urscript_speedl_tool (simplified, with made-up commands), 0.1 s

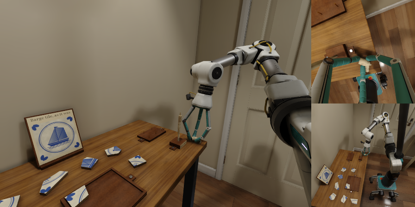R 176 297 569, -15 99 -3, 98 15 8, 19, tips 0 -15 198, 14 7 198, -15 8 199. Camera 313, 1 24 97, 100 -3 0

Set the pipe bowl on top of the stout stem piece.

speedl(in_tool([0.001, -0.016, -0.088, 0.00, 0.00, 0.00]), a=5)
rq_move(249)
set_thumb([0.000, 0.000, 0.000])
set_index([0.000, 0.000, 0.000])
set_middle([0.000, 0.000, 0.000])
